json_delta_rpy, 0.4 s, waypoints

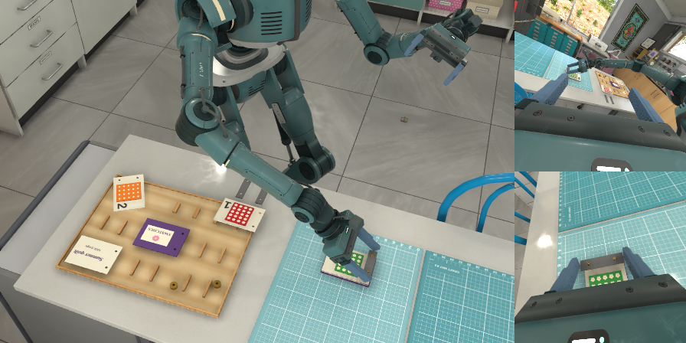R 683 -226 47, 65 39 -66, 51 -86 -1, 79. L 464 168 287, 23 -97 -7, -92 -24 32, 110. Base. Camera 1073 -884 1136, -52 43 -74, 63 78 0

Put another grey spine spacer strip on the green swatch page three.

{"right": {"position": {"x": 0.0, "y": 0.0, "z": -2.0}, "rotation": {"roll": -0.2, "pitch": -0.4, "yaw": 0.0}, "grip": 0.66}, "left": {"position": {"x": -0.1, "y": 0.0, "z": 0.2}}, "base": {"forward": 0.0, "left": -0.4, "turn_left": 0.0}}
